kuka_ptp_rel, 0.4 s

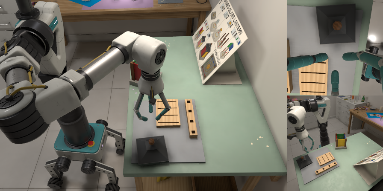R joints 120 60 -106 121 105 -89 -101, 506 -268 994, -1 1 -100, -94 34 1, 34, tips 0 -23 199, 20 12 199, -20 12 199. Torso joints 309. Base. Camera 580 -836 1705, -12 68 -72, 99 12 -4

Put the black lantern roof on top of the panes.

PTP_REL {A1 -2.58, A2 5.28, A3 -1.91, A4 -1.31, A5 -4.83, A6 1.57, A7 -6.38}
GRIP(34.0)
SET_torso({t1 1.2})
